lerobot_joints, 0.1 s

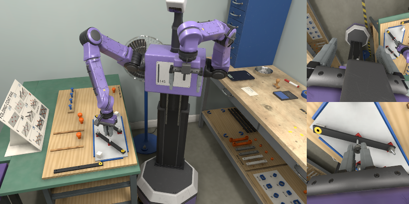R joints 147 38 -2 128 99 37 40, 373 -320 105, 0 0 -100, -11 -99 0, 17. L joints 152 -2 32 57 29 -122 70, 520 76 529, 0 0 -100, 0 -100 0, 94. Torso joints 822. Base. Camera 1370 92 1001, -83 -14 -54, -17 99 2
{"right_j1.pos": 147.3, "right_j2.pos": 38.4, "right_j3.pos": -2.1, "right_j4.pos": 128.2, "right_j5.pos": 99.2, "right_j6.pos": 37.0, "right_j7.pos": 39.8, "right_grip.pos": 18, "left_j1.pos": 152.0, "left_j2.pos": -1.7, "left_j3.pos": 32.2, "left_j4.pos": 56.5, "left_j5.pos": 28.6, "left_j6.pos": -121.7, "left_j7.pos": 69.6, "left_grip.pos": 100, "t1.pos": 821.8, "forward.pos": 0.0, "left.pos": 0.0, "turn_left.pos": 0.0}

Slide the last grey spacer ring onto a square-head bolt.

{"right_j1.pos": 147.0, "right_j2.pos": 38.4, "right_j3.pos": -1.9, "right_j4.pos": 128.4, "right_j5.pos": 98.8, "right_j6.pos": 36.8, "right_j7.pos": 38.8, "right_grip.pos": 0, "left_j1.pos": 152.1, "left_j2.pos": -1.7, "left_j3.pos": 32.2, "left_j4.pos": 56.5, "left_j5.pos": 28.7, "left_j6.pos": -121.9, "left_j7.pos": 69.8, "left_grip.pos": 100, "t1.pos": 820.6, "forward.pos": 0.0, "left.pos": 0.0, "turn_left.pos": 0.0}
